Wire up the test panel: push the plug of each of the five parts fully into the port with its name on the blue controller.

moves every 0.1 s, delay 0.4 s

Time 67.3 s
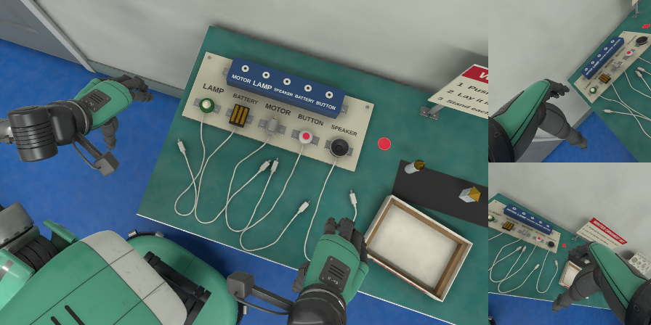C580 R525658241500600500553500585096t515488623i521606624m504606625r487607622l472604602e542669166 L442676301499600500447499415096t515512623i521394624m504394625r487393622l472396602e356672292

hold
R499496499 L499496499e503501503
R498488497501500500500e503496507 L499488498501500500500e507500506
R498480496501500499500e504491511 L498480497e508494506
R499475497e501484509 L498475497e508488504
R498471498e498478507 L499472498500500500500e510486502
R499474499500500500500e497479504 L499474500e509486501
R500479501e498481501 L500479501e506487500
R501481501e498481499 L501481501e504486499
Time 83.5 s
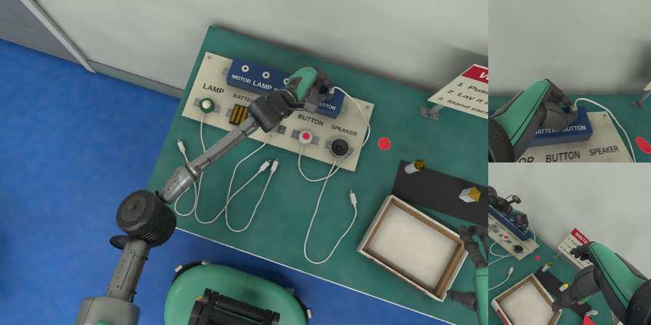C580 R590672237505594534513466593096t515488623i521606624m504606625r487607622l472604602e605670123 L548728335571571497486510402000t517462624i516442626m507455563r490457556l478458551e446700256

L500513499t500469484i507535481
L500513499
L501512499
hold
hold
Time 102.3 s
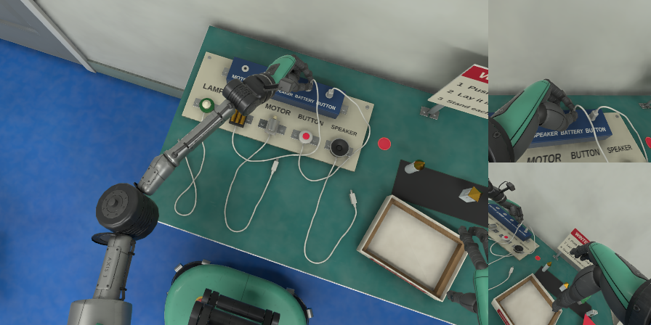C580 R590672237505594534513466593096t515488623i521606624m504606625r487607622l472604602e605671123 L535725340571570491486501401000t517462624i518445625m507455563r490458556l478459551e438694259

L500517500t500480492i502519491
hold
Lt500482493i502517492r500500501l501500501
Lt499486495i501513495m500501501
Lt498488496i499511496m500501502r500501502l501501502
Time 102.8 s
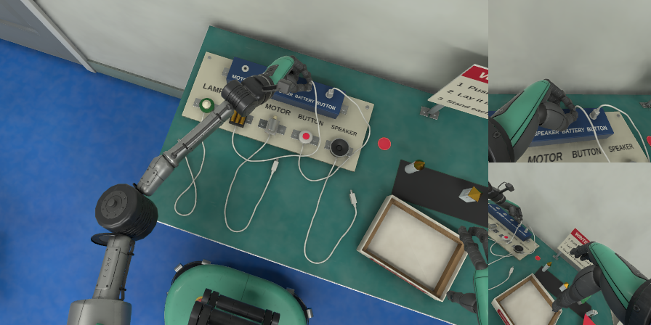C580 R590672236505594534513465593096t515488623i521606624m504606625r487607622l472604602e605671123 L535726340571570491486502401000t518462624i518446624m507455563r490457556l478458551e438694259

L502514500t497491497i497509497
L501509500t500497499i501503499m500499500r500500499l500500499
L500504500t502500500i503500500m500499498
L501502500t502501500i503500500l500499499
Lt501501500i502499500m500500499
L499501499t500502500i501497500
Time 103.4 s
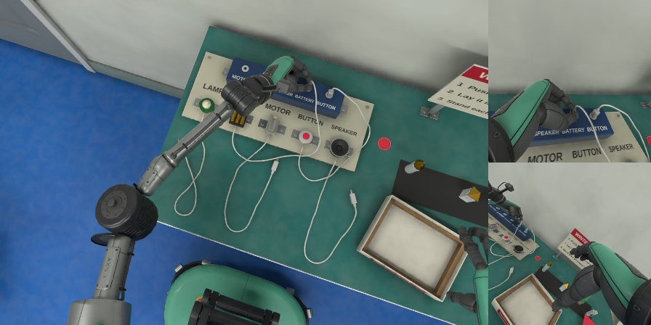C580 R590672236505594534513465593096t515488623i521606624m504606625r487607622l472604602e605671123 L535726340571570491486502401000t518463624i518445625m507456565r490458558l479459552e438694259

L496499500t499506500i500492500m500501503r500501502l500501501
L493493499502502502500t497509500i498488500m500501506r500503503l501502505e491494502
L493484496504504503500t496507500i495490500r500502506l500501503
L497475489508507506500i495495500m500500506r500501504l501502504
L503470480512511509500t498501500m500500505l501502503
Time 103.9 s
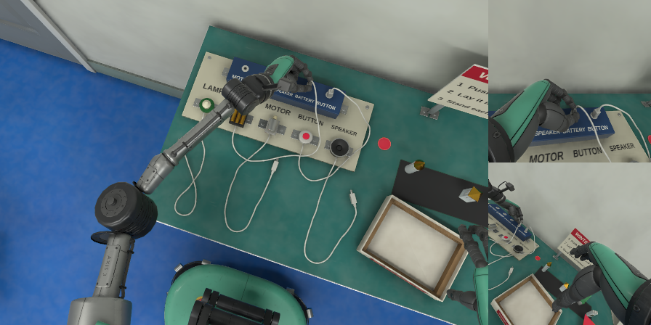C580 R590672237505594534513466593096t515488623i521606624m504606625r487607622l472604602e605671123 L534727340570571490486500401003t520466624i522443625m507455563r490457556l478458551e437694259

L511470470517515513500i498501500m500501505r500500502
L517474463520518515500t499500500r500500502l500500502
L522482457521519516500r500500502
L523489454521519516500r500500502l500500501e501485503
L525494452522520516500r500500502l500500502
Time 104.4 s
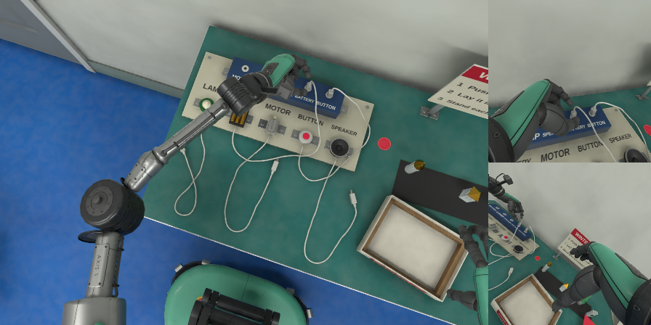C580 R590672237505594534513466593096t515488623i521606624m504606625r487607622l472604602e605671123 L533716334560580493472512405015t516474624i516432625m507456572r490460562l479461557e430688261

L525499452522520517500r500500502
L525504451522520517500
L525508451522520517500
L525513452522519517500
L524517452521519516500e524491499
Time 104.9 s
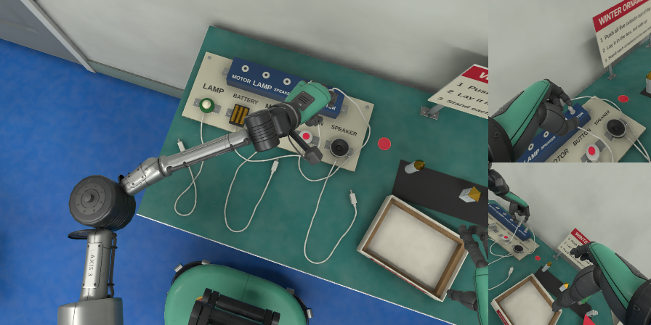C580 R590672237505594534513466593096t515488623i521606624m504606625r487607622l472604602e605671123 L544709311534593512435532432014t515474624i516433625m507457574r490460565l479461559e431681262

L522522455521520516500
L520526458521519516500
L518532463521518516500
L515536468519517515500
L511536477515514512500e521505494
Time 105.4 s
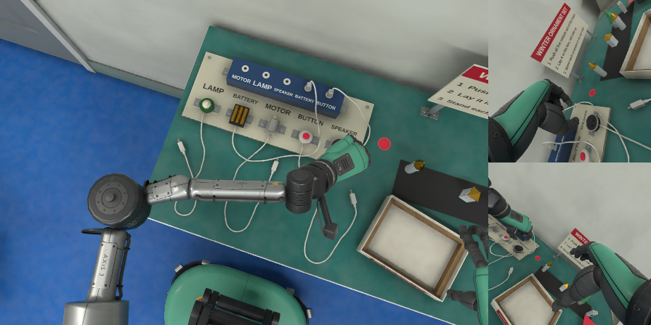C580 R590672237505594534513466593096t515488623i521606624m504606625r487607622l472604602e605671123 L557715286514589543407526474014t515474624i516433625m507457574r490460566l478461560e443677262

L507532484511510508500e516505495
L504523492506506504500
L501514496502503502500
L500506499
hold
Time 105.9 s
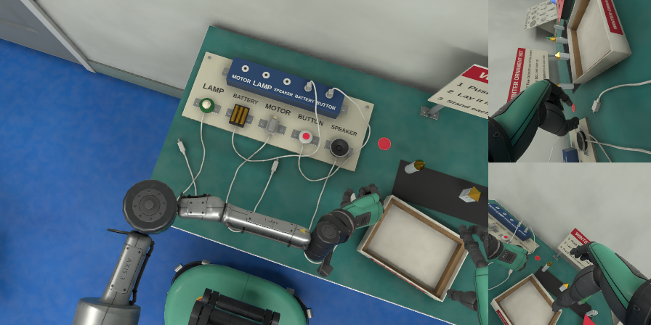C580 R590672237505594534513466593096t515488623i521606624m504606625r487607622l472604602e605671123 L565733270509573568400503509014t515474624i516433625m507457574r490460566l478461560e456679259

hold
hold
L499503500
L498507501500499500500
L498510501
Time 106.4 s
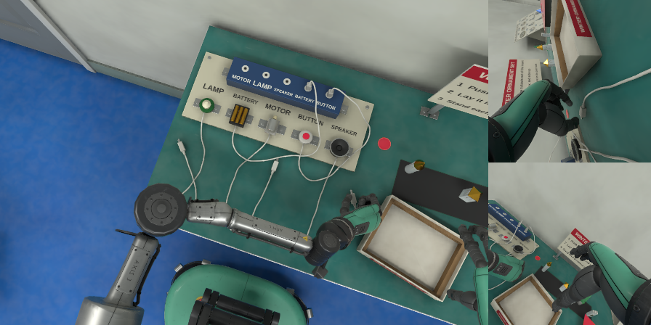C580 R590672237505594534513466593096t515488623i521606624m504606625r487607622l472604602e605671123 L565738269509571570401500514014t515474624i516433625m507457574r490460566l478461560e457680259

L498511501500499500500
L499510500
L500507500
L500504500
Li500499500
L499502500t501494499i501504499m500499499r500500499l500499499
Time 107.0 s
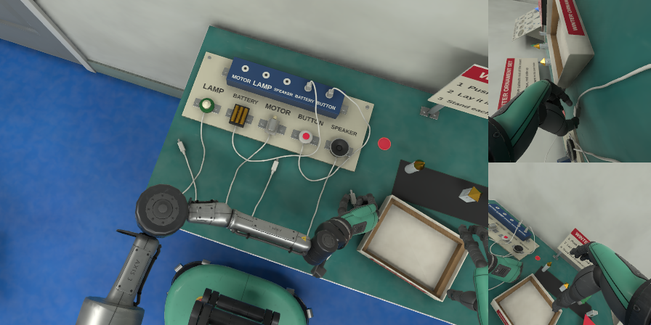C580 R590672237504594534513466593096t515488623i521606624m504606625r487607622l472604602e605671123 L564742269508571570401500512014t515474624i516433625m507457574r490460566l478461560e457684258

Lt501489498i501509498m500500497r500500497l501500497
Lt502484496i502515496
L499501500t502482494i503519494m500500497r500500497l501499497
L499500500t502485495i503516495m500500497r500500497l501499497
Lt502486495m500500497r500500497
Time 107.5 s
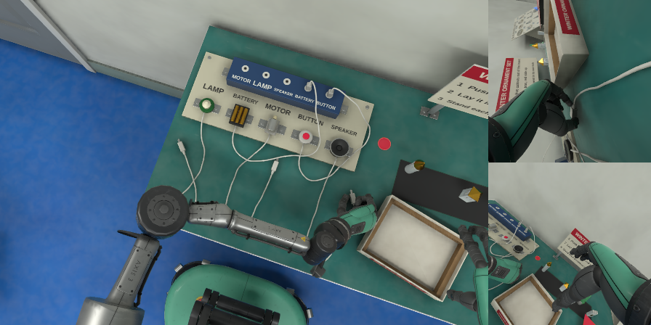C580 R590672237505594534513466593096t515488623i521606624m504606625r487607622l472604602e605671123 L565743269509571570401500512012t514472624i515433625m507457573r490460566l478461559e457684258

Lt502486495i502515495m500500497r500500497l500500498
Lt502485494i502516494m500500497r500500497l500500498
Lt502484494i502517494m500500497l500500498
Lt502486495i502514495m500500497r500499498l500499498
L500499501t503484494i503517494l500499498
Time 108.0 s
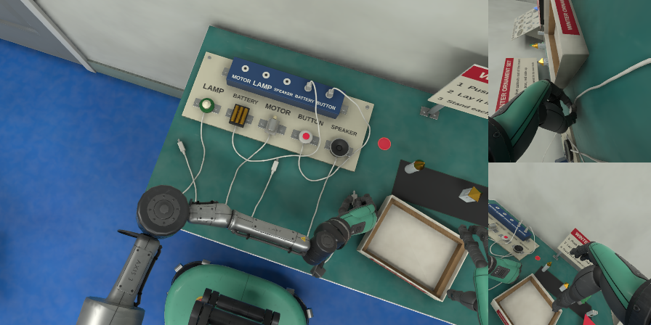C580 R590672237504594534513466593096t515488623i521606624m504606625r487607622l472604602e605671123 L565743269509571570401500512000t515463622i517441624m507457568r490460561l479460555e457684258

L499495502
L498488503498499498500t502485495i502514495m500499499r499499499l500499499
L496476506495495495500t501492498i501507498m500499499
L493465512491491493500t501494499i501505499r499499499e486487506
L488459521485487489500m500499499r500499499e478486507
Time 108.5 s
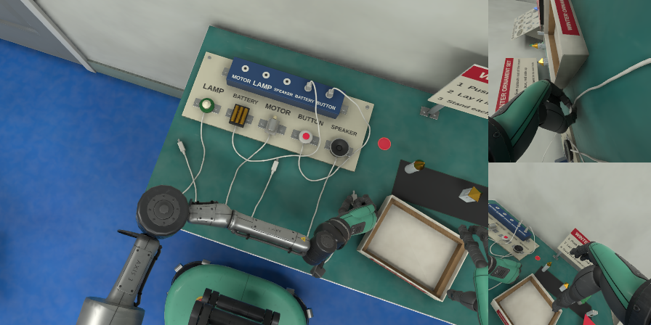C580 R590672237504594534513466593096t515488623i521606624m504606625r487607622l472604602e605671123 L565743269508571570401500512000t515463622i516442624m507457564r491459558l479459552e457684258

L483457529481484486500t502492498i501507498e471491507
L479461536479482484500i501508498r500499499e468496506
L475467541478481483500
L473473546477480483500
L471479548477480483500
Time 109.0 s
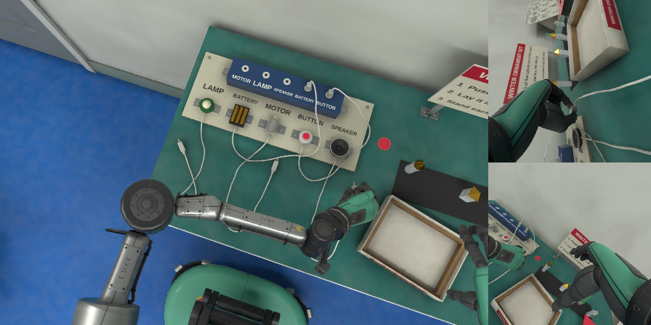C580 R590672237504594534513466593096t515488623i521606624m504606625r487607622l472604602e605670123 L560727276509581558401514495001t515464623i516441625m507455563r490458556l478458551e447678261

L470484549478480483500
L469489550478480483500e477505499
L469494551477480483500
L469498551477480483500
L469504551478480483500
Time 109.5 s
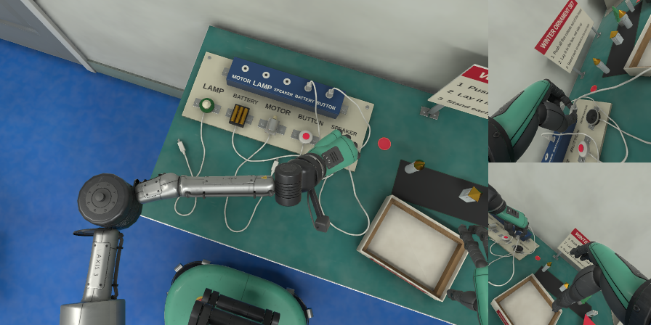C580 R590672237504594534513466593096t515488623i521606624m504606625r487607622l472604602e605671123 L547712298522594526419532451001t515464624i516441625m507455562r490457556l478458551e430681262

L470509550478480483500
L473517547478480483500
L476523542480481484500
L482526533484485488500t501490497i501510496
L488526524488489491500t502488496i502512495e510508499
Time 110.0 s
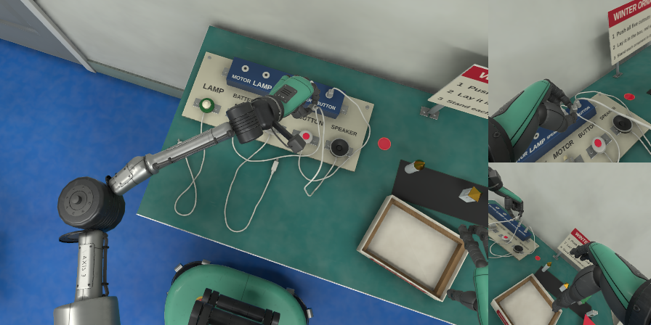C580 R590672237505594534513466593096t515488623i521606624m504606625r487607622l472604602e605671123 L531711325548588499455523414001t515464624i516441625m507455562r490457556l478458551e423686261

L494519515493493495500t502485495i502514495
L498512507497497498500t501491498i501508498
L500505502
hold
L500499500501499500500t502491497
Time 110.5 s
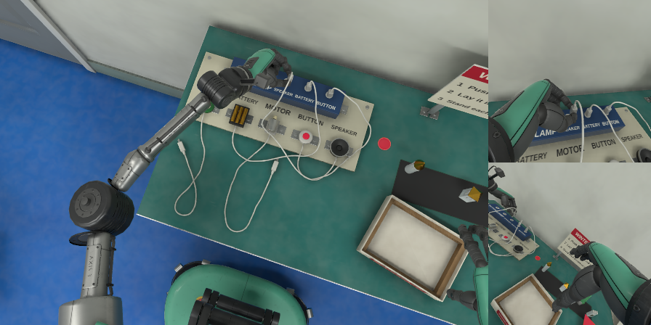C580 R590672237505594534513466593096t515488623i521606624m504606625r487607622l472604602e605671123 L521723343569572490484501401001t515464624i516442624m507455562r490457556l478458551e428692260

hold
L499500499500500500500
hold
L500500500
hold
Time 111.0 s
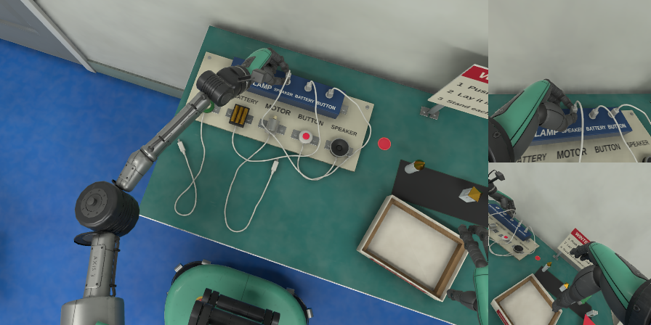C580 R590672237504594534513466593096t515488623i521606624m504606625r487607622l472604602e605671123 L521725344570571490486500401001t515464624i516441625m507455562r490457556l478458551e428692260

L500500500501500500500
L500502500505500499500
L500505499509500498500
L500506499507500498500
L500504500504500499500
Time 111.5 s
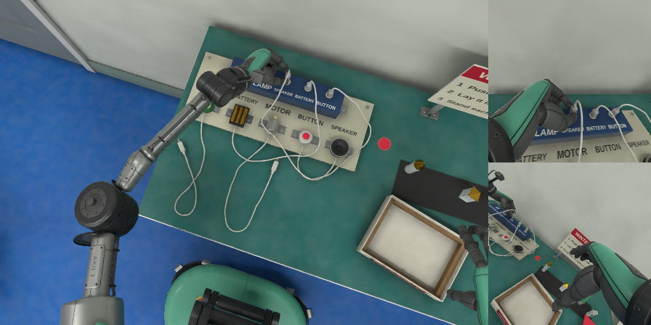C580 R590672237504594534513466593096t515488623i521606624m504606625r487607622l472604602e605671123 L521725344570571490486500401001t515464624i516441625m507455562r490457556l478458551e428692260

L500504500
L500504500
L500504500
L500504499t501489496i502511496
Lt501487496i502513495
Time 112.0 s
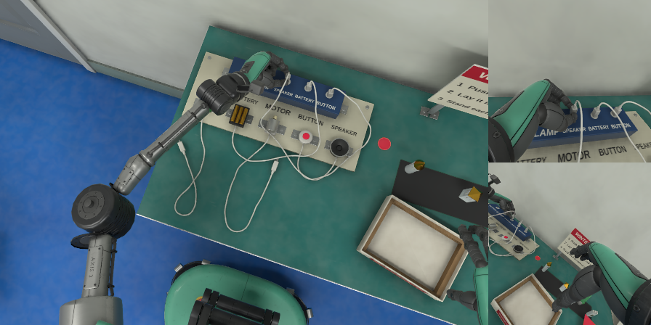C580 R590672237505594534513466593096t515488623i521606624m504606625r487607622l472604602e605671123 L521728344571570497486511402001t515464624i516441625m507455562r490457556l478458551e426695258

L500503500t501485495i503516494
Lt501483493i503517493
L501503500t502480492i504519492
Lt502479492i503520492
Li502520491
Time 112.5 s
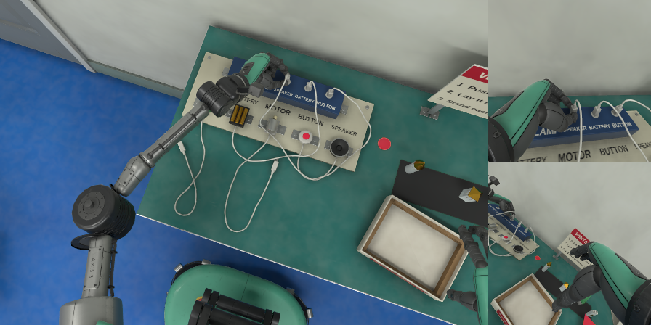C580 R590672237505594534513466593096t515488623i521606624m504606625r487607622l472604602e605671123 L521728344572570498486511402000t516463624i516442625m507455562r490457556l478458551e426696258

Lt502480492
hold
Lt503472487i505527486
L500503499501500501500t504471486i506529485
L501504499t504470485
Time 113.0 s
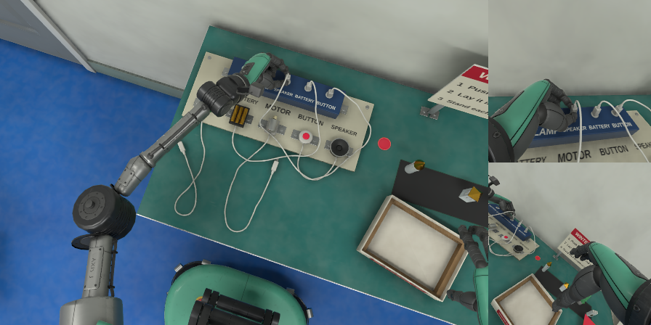C580 R590672237505594534513466593096t515488623i521606624m504606625r487607622l472604602e605671123 L521728344572570498486511402000t515463624i516442625m507455562r490457556l478458551e426696258

L501505499502500501500
L501506499
L500507499
L500509499500500501500
L501510499i506530484
